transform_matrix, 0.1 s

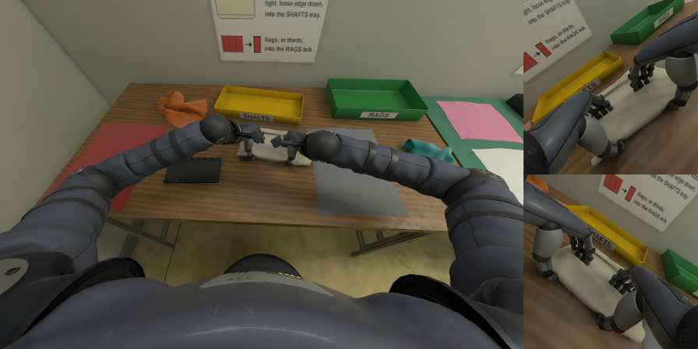R 509 -62 868, 7 20 -98, 99 7 9, 64, tips 15 8 124, 21 88 125, 4 86 125, -12 81 122, -27 83 109. L 528 44 868, 1 -21 -98, -94 34 -8, 63, tips 16 -8 125, 21 -87 126, 4 -86 125, -13 -82 122, -28 -83 109. Base. Head 3 58. Camera 119 3 1352, 53 3 -85, 5 -100 0
right matrix: -0.085 0.994 0.072 0.509 0.978 0.069 0.199 -0.062 0.193 0.087 -0.977 0.868; gripper: 0.064; thumb: 0.015 0.008 0.124; index: 0.021 0.088 0.125; middle: 0.004 0.086 0.125; ring: -0.012 0.081 0.122; little: -0.027 0.083 0.109
left matrix: -0.345 -0.939 0.010 0.528 -0.919 0.335 -0.210 0.044 0.193 -0.081 -0.978 0.868; gripper: 0.063; thumb: 0.016 -0.008 0.125; index: 0.021 -0.087 0.126; middle: 0.004 -0.086 0.125; ring: -0.013 -0.082 0.122; little: -0.028 -0.083 0.109
base: 0.000 0.000 0.000
head: 0.052 1.013

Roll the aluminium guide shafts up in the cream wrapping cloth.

right matrix: -0.088 0.992 0.089 0.506 0.979 0.070 0.191 -0.063 0.184 0.104 -0.977 0.867; gripper: 0.053; thumb: 0.015 0.018 0.124; index: 0.021 0.083 0.125; middle: 0.004 0.084 0.125; ring: -0.012 0.082 0.122; little: -0.027 0.084 0.109
left matrix: -0.350 -0.936 0.036 0.525 -0.917 0.335 -0.217 0.045 0.191 -0.109 -0.976 0.867; gripper: 0.057; thumb: 0.016 -0.013 0.125; index: 0.021 -0.085 0.126; middle: 0.004 -0.084 0.125; ring: -0.013 -0.081 0.122; little: -0.028 -0.084 0.109
